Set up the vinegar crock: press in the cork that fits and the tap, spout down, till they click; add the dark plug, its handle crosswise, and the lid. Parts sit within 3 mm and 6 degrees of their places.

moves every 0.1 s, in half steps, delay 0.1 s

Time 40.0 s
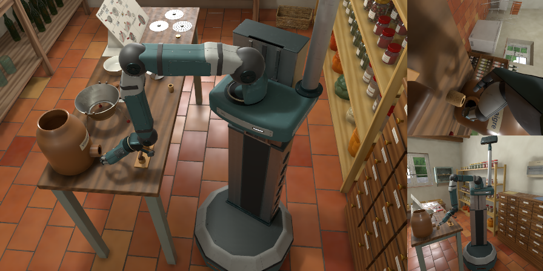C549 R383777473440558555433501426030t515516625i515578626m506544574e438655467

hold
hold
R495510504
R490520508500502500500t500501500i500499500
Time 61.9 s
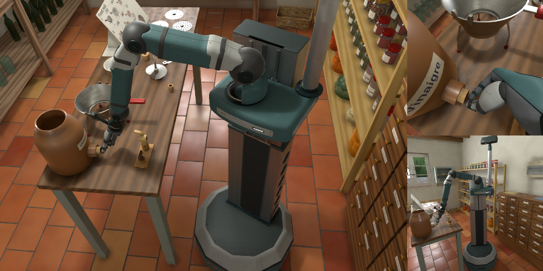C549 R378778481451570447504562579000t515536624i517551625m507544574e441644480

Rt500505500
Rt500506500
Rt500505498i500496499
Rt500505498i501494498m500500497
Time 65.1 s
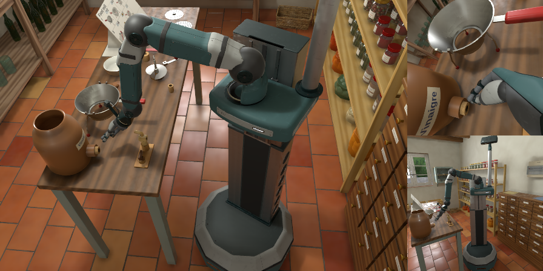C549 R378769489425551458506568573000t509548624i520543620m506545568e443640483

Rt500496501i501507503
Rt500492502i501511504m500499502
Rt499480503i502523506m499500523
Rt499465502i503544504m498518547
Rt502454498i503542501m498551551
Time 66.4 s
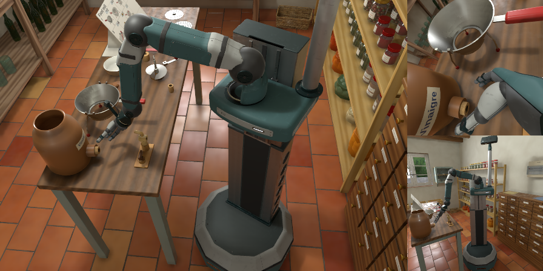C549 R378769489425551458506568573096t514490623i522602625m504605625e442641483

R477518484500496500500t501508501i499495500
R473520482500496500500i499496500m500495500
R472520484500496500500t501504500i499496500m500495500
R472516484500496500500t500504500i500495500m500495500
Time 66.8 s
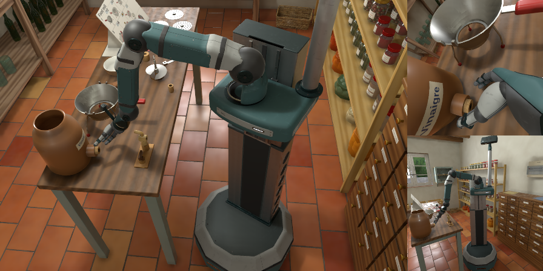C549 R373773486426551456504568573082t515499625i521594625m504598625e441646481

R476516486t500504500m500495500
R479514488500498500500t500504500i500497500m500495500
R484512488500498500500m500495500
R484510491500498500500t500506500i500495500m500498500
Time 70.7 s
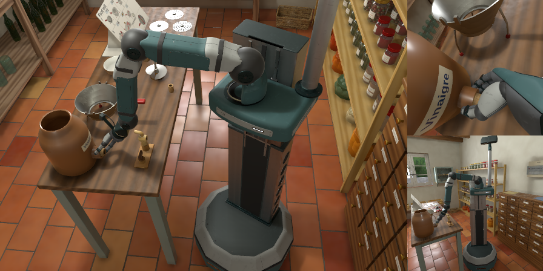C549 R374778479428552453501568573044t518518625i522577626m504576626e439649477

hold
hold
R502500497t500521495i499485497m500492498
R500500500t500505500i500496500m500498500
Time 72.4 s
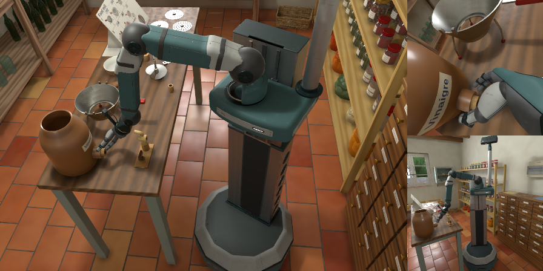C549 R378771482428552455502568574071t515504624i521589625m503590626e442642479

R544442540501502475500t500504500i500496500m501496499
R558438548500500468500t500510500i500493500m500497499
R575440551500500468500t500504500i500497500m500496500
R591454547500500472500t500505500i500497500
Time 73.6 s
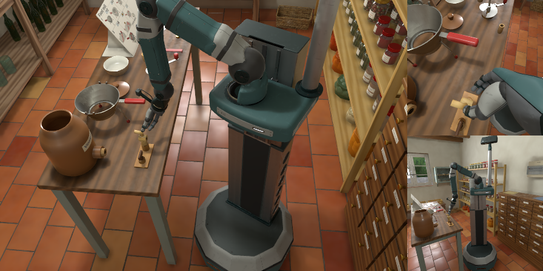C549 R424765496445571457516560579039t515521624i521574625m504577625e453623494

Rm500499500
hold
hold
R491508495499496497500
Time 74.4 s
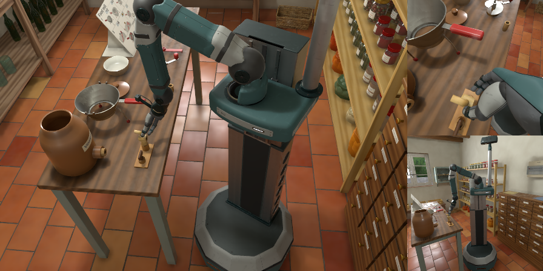C549 R421770494448572454512559580038t515521624i521573625m504575625e450628492

R489516491500496500500t500499500i500499500m500501500
R494508494i500501500m500499500
Rt500497501m500499500
Rm500499500
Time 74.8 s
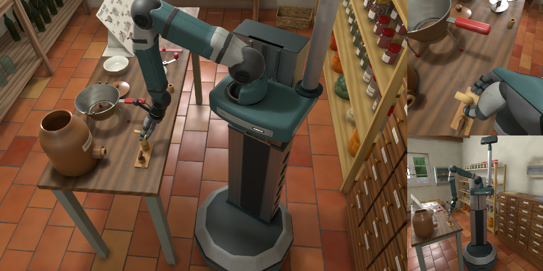C549 R420772492449572454511559580038t515520624i521573625m504573625e449630491

Rt500504500i500496500m500495500
Rt500505500
Rt500505500i500496500m500495500
Rt500504500i500496500m500495500
Rt500504500i500496500m500495500
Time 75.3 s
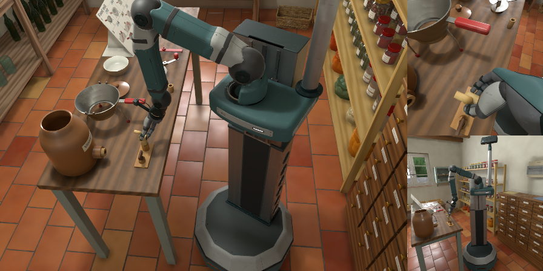C549 R420772492449572454511559580029t515525624i521569625m504568625e449630491

Rt500499500i500496500m500501500
Ri500496500
Rt500506499i500498499m500497499
R500500500t501518495i500492497m500493498
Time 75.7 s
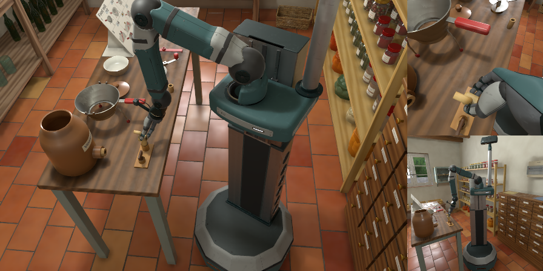C549 R420772492449572454511559580027t515524625i521565625m504568625e449630491

Rt503527491i499486495m500490497
Rt503528490i499484494m500489496
Rt503526491i499484495
Rt502519495i500489497m501491497
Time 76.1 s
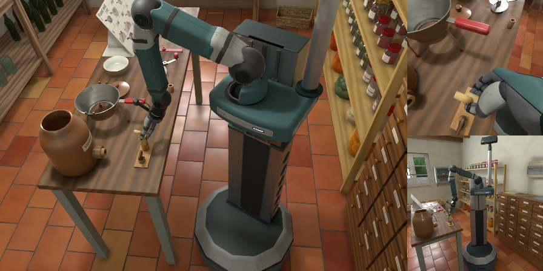C549 R420772492449572454511559580022t515528624i521564625m504567625e449630492

Rt502518495m501492497
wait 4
R498502499
hold
Rt502520494m500492497
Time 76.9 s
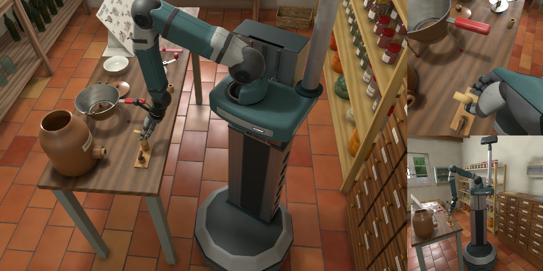C549 R420772492449572454511559580023t515527624i521564625m504566625e449630491

Rt502523493i499487496m500491497
Rt502525491i499486495m500490496
R499494497t503527490i499485494
R499480497i499485495
R498464499t502523493i499487496
R500452500t501517495i499490497m501492497
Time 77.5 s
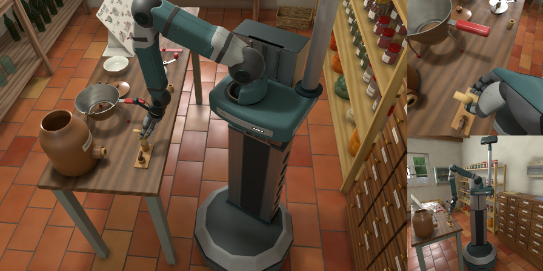C549 R420768492449572454511559580022t515528624i521564625m504567625e451626491

R498454499502496501500
R497466498504490500500
R486474496509482505500
R474476494515472514500
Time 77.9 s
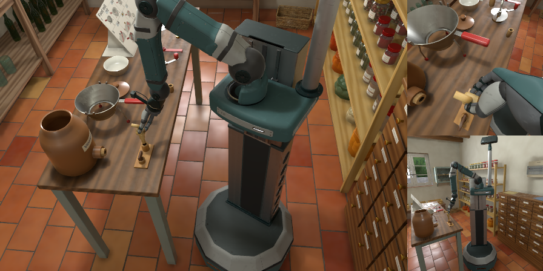C549 R419760492451573452504557582023t515528624i521564625m504567625e455619489

R462476489525462521500
R456478484532452528500
R455486478538448530500t502519494i500488496m500491497
R459494478544446528500t502522493i500487496m500490497
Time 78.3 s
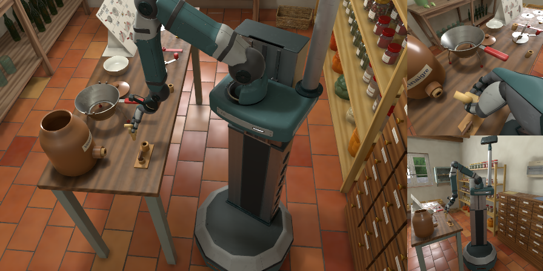C549 R410756489453575453467534588022t515528624i521564625m504567625e453620487

R467502478547446523500t502524492i500485495m500490496
R472506477549448519500t502526491i499484494m501489496
R476512477551450516500
R482516475555450514500
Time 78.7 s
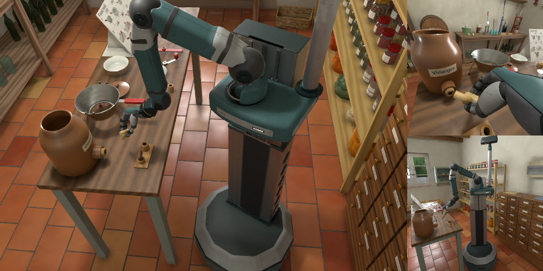C549 R404757485458584465432497574022t515528624i521564625m504566625e448628484

R486520476557450510500
R490522478558452508500
R492524479558454508500
R495526476559456507500
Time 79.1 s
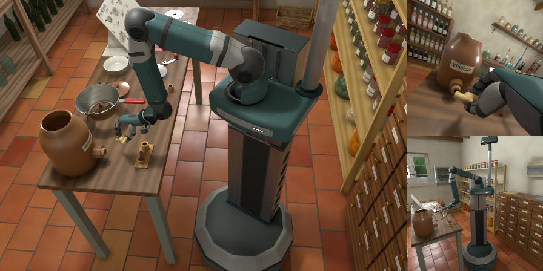C549 R402762481460591489413467538022t515528624i521564625m504566625e444636481

R495526476561456506500
R497528477562458504500
R501530479562460504500t502523492i500487495m500490496
R502530480562460504500t502521493i500488496
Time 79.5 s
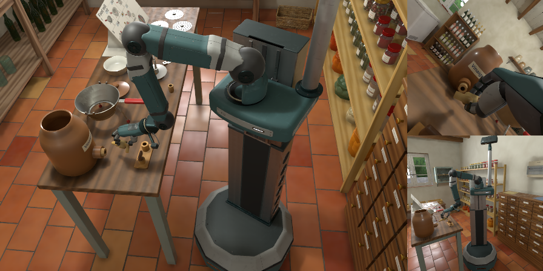C549 R401768478456588518410457491022t515528624i521564625m504566625e440646476

R502530480564462505500t501519495i500490497m500491497
R504532481565462504500t501518495m500492497
R506530482566464502500i499490497
R506528485565466504500
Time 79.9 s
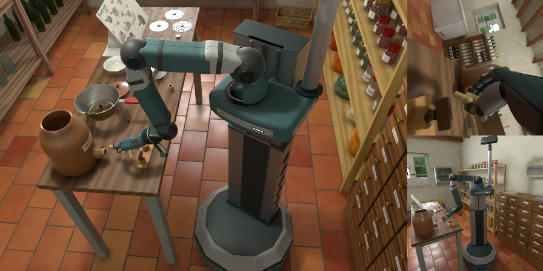C549 R401774475445571543420469449022t515528624i521564625m504566625e438655471

R504524489561468503500m501492497
R502520492555474502500
R501512494544480500500
R502508497531486499500
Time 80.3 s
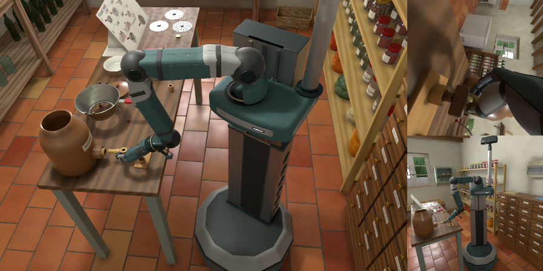C549 R401777474434552555432491427023t515528624i521564625m504566625e437662468

R501502498519492499500
hold
R500500500
R500500500500500500500
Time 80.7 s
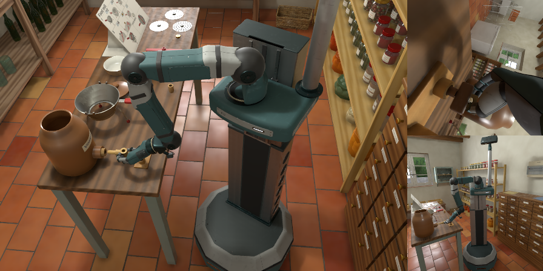C549 R401777474431545557436500423023t515528624i521564625m504566625e437663467

hold
R497500501499500497500
R496500500499500495500
R491498499498500492500
R488498500
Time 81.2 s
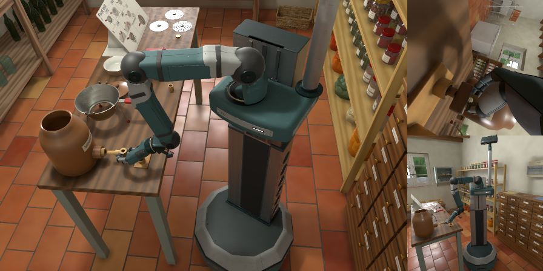C549 R400778474433548557436501423023t515528624i521564625m504566625e437661467

R487500502499500497500
R487500502
R486500501
R486500501
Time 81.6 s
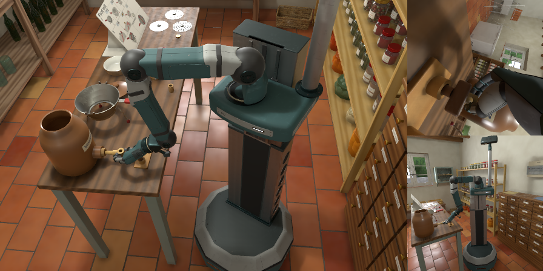C549 R397778474434549557436502424023t515528624i521564625m504566625e437660468

R487500502
R485500503500500500500
R483500502
R482500503
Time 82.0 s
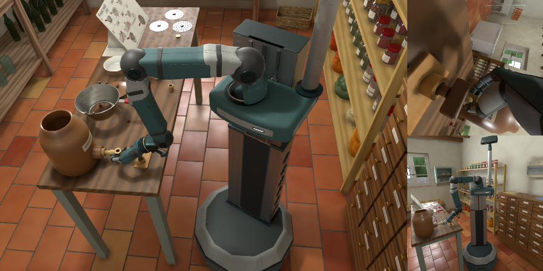C549 R395778474434548557435502424023t515528624i521564625m504566625e437660468

R482500503
R480498502
R485500503
R492500502
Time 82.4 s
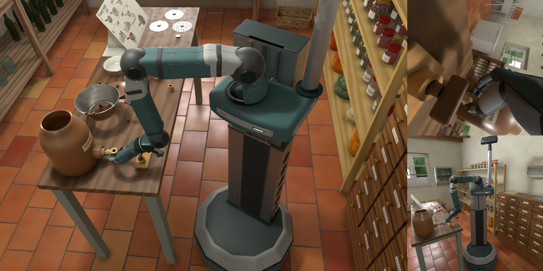C549 R391778475434548558435502424023t515528624i521564625m504566625e437660468

R499500502500500500500
hold
R499500502
hold
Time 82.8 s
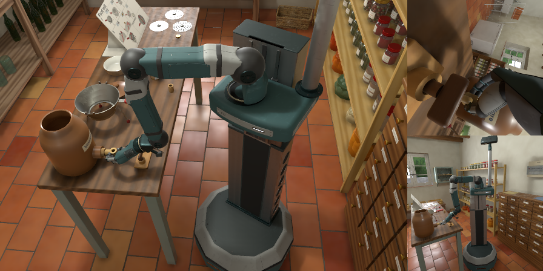C549 R390778475434548558435502424023t515527624i521564625m504566625e437660468

hold
R501500503
R500500504
hold
Rt502520494m500491496
Rt502522493i499488496m500490496
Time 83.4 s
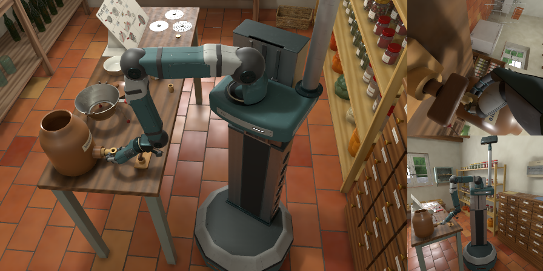C549 R390777475434548558435502424023t515528624i521564625m504566625e437660468

Rt502523492i499487496m500489496
R499500502496502500500t503526491i499485495
R499498502494504499500
R500498504493504500500m501488496
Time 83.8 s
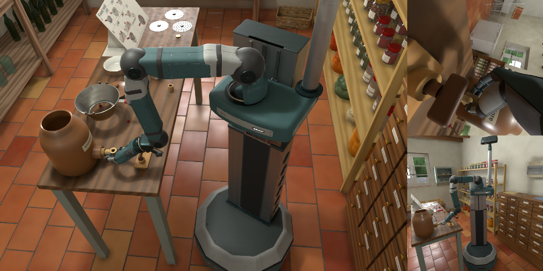C549 R390778475435550557435501424022t515528624i520564625m504566625e437659468

R500500504495504501500
R500500504495504501500
R500500504496504500500
hold
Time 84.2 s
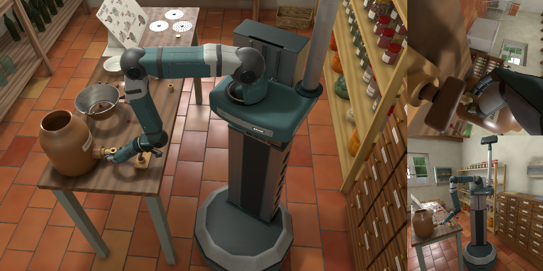C549 R390777475436552556433498426022t514528624i520563625m504566625e437659468

R500500504498502499500
hold
hold
R497498505
R491498504
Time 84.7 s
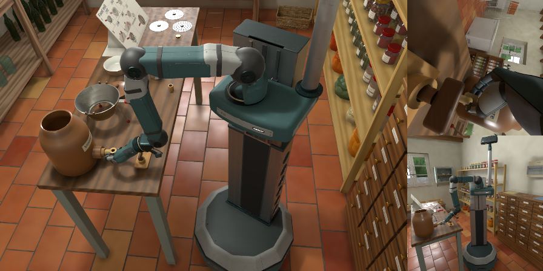C549 R390777475436553556433497426022t514528624i520563625m504566625e437659468

R468498507
R449498507
R464498506t503529490m500492498
R488500505
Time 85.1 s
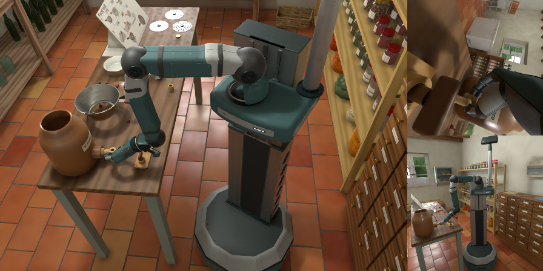C549 R388777475437553556433498426023t516522625i520558623m505562623e437658468

R496502502
hold
hold
hold
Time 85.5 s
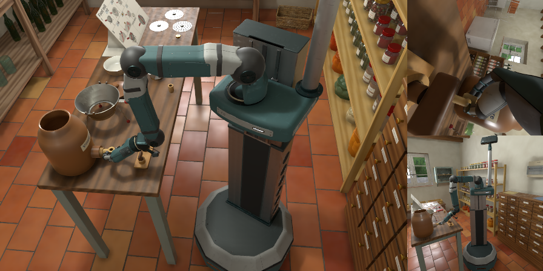C549 R387777475436553556432497426023t516523625i520559624m504562624e437658469

R502500501
R508500502
hold
R506500501t504529491i500487495m501492497
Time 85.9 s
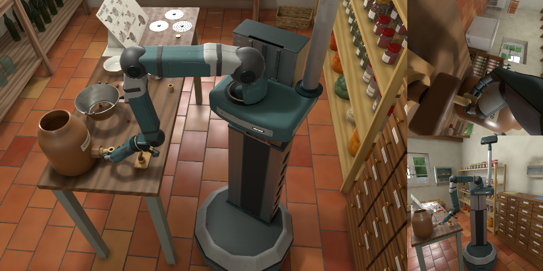C549 R388777476436552556432497426022t515525625i520561624m504564625e437658469

hold
hold
R502500501t503521494i500490496m500493497
R501498503t501507499i500496499m500498499
R506488497t500499500i500501500m500501500
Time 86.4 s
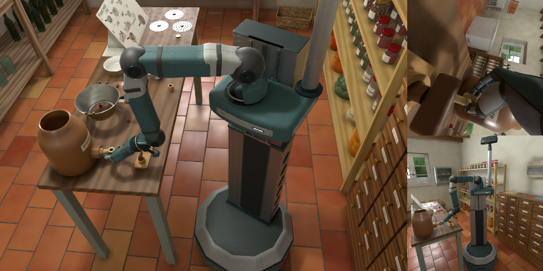C549 R388777475436552556432497426022t515525625i521561624m504564625e437658468

R511478493500498500500t500497499i499503500m500504500
R515474490496500500500t500496499i499505500m500505500
R513474494488504500500t500499500i500504501m500502501
R515474497478510498500t500493500i501512501m500510500
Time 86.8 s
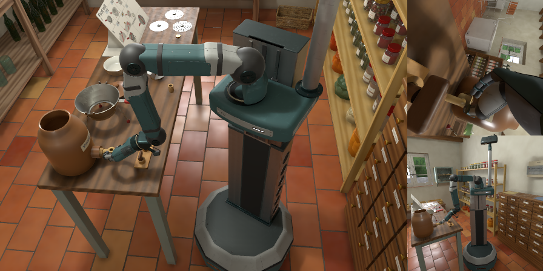C549 R390773473436554555433495426030t515521624i520565624m504568625e438653467

R522472499467516497500t500496500i501510501m500508500
R531470499455524494500
R537468501448530490500t500501500m500501500
R540472503444534485500
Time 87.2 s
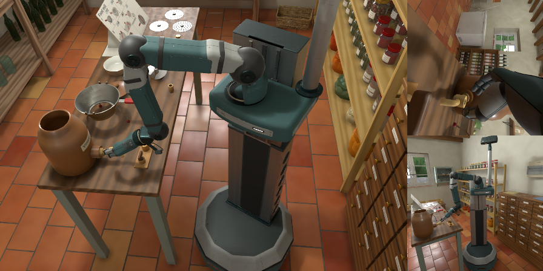C549 R396767473446570546423479440043t515517624i521575625m504576625e440644469

R542478504445536484500t500502500i500499500
R542486504447538480500m500499500
R544494505449540477500m500501500
R543506507451540473500t500506499i500496499m500498500
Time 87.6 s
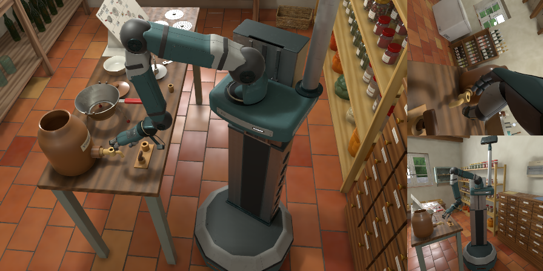C549 R405764473466591525408473473041t515519624i521574625m504575625e444633472

R538514506457540470500t500503500i500498500m500497500
R531522507466534471500t500507499i500495499
R525524505473530475500t500500501i500499500m500497500
R519524504482522480500t500506499i500496499
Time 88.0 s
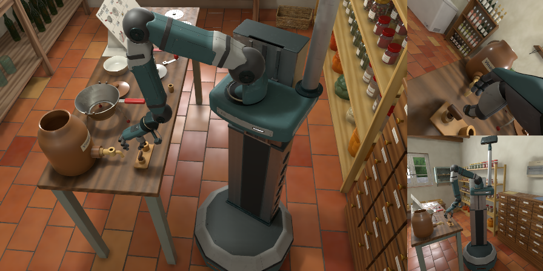C549 R414768473490599503401490505032t515524624i521570625m504573625e445630474

R512520503488514486500t500498500i500502500m500501500
R506512501493508491500t500498500i500501500m500500501
Ri500502501
Rm500499500
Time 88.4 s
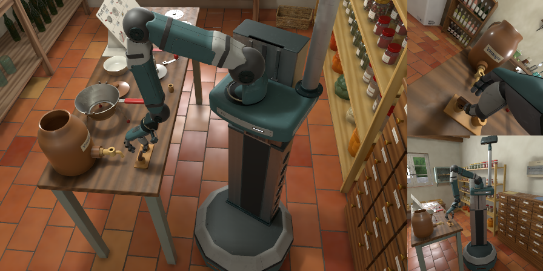C549 R417771473499600495401500516033t515524624i521571625m504572626e445631475

hold
R500502500
R500512500
R500522500i500499500
R498526499t500504499i500497499m500498499
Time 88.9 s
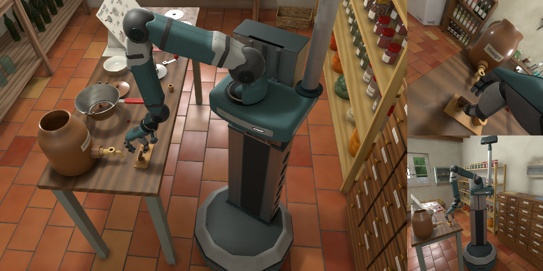C549 R417773473499600495401500516033t515523624i521571625m504571625e444633475

R500528500t500504500i500495500m500495500
R500524500
R500520500t500499500i500501500m500501500
Rt500504499i500497499m500499499
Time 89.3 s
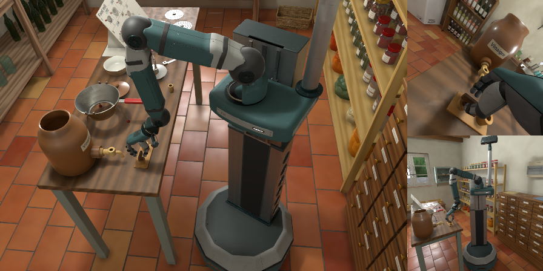C549 R416778473499600495401500516025t515526624i521567625m504567625e442638475

Rt500501500i500498500m500499500
R500500500t500504500i500496500m500497500
Rt500502501i500497501m500496501
Ri500496500m500496500
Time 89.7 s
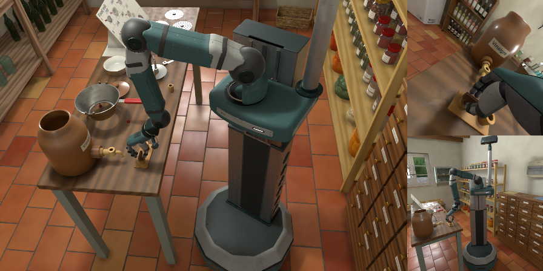C549 R416779473499600495401500516021t515529624i521564625m504566625e442639475

Rt500503500i500495500m500495500
Rt500504500i500495500m500495500
Rt500504500i500495500m500495500
Rt499504500i500495500m500495500
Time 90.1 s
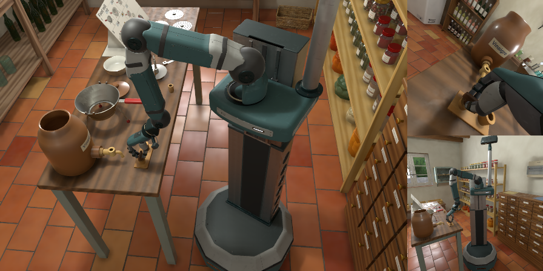C549 R416779473499600495401500516013t516532624i521559625m504560625e442639475

Rt499504500i500494500m500495500
Rt500499500i500499500m500495500
Rt500504499i500498499m500499499
Rt501509497i500496497
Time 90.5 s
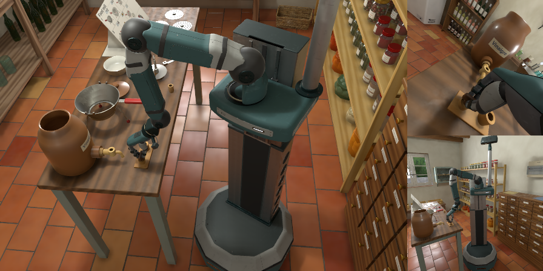C549 R416779473499600495401500516008t515532625i521555626m504555626e442639475

Rt501513496i500494497m500499498
Rt501511497
Ri499493498m500496498
hold
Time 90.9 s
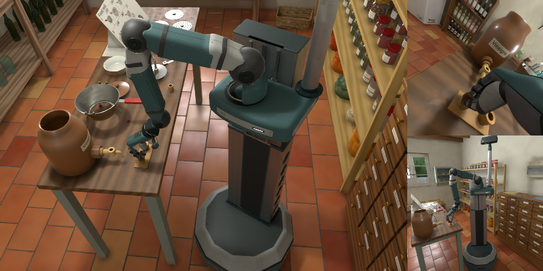C549 R416779473499600495401500516006t515535624i522555625m504557625e442639475

hold
hold
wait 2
R501500498
hold
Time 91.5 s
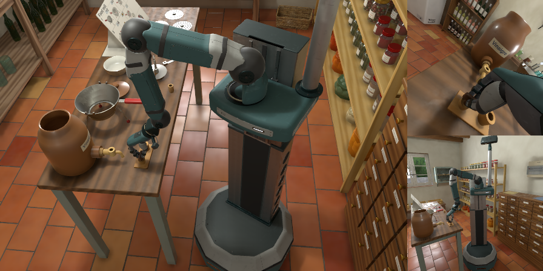C549 R416779473499600495401500516006t515535624i521555625m504556625e442639475

hold
hold
R500486500
R500470500
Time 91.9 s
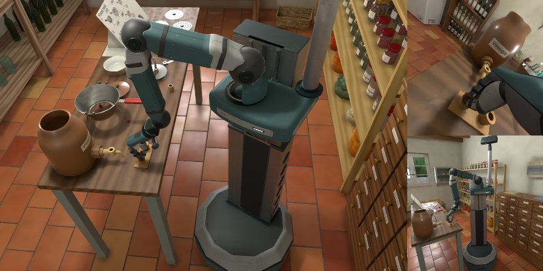C549 R417779473499600495401500516006t515535624i521555625m504556625e442638475

R495452501500500493500
R487442502498502483500
R461432507496504475500
R436430511495506474500
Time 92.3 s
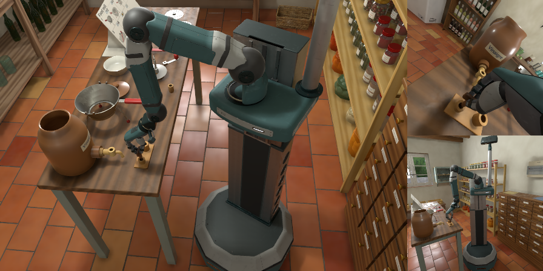C549 R415769473507600494402508516006t515535624i521555625m504556625e448624475

R415444515495506485500
R407464520497506501500
R413484518499506513500
R429498514501504519500
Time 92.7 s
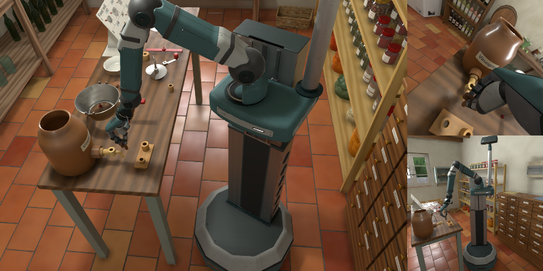C549 R397758476513599491403515521006t515535624i521555625m504556625e451621476

R450506510501504519500
R466508506501502514500
R483506502
R495502501500500504500
